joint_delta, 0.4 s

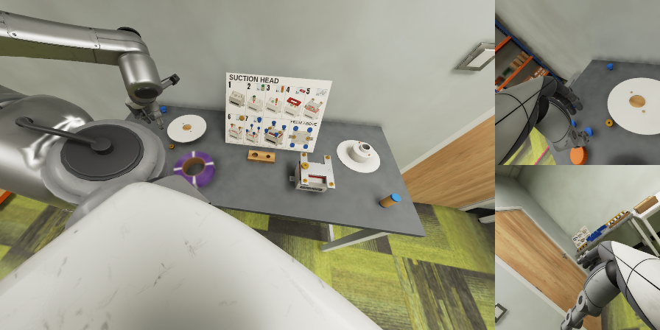R joints 165 91 113 140 -61 -88 -116, 378 -477 326, 94 30 -17, 31 -95 7, 104, tips 9 -10 133, 25 112 135, 7 113 135, -11 113 131. L joints 82 129 -100 133 -119 86 -61, 262 590 207, -1 3 -100, 8 -100 -3, 41, tips 14 -22 134, 26 -79 135, 7 -79 135, -11 -44 72. Torso joints 784. Base. Head 38 57. Camera 107 44 620, 43 34 -83, 62 -79 0

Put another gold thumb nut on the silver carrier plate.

R500501500500500500499500 L531515461495506495497499t500500500i500500500m500500500r500500500 B500500500 E499500
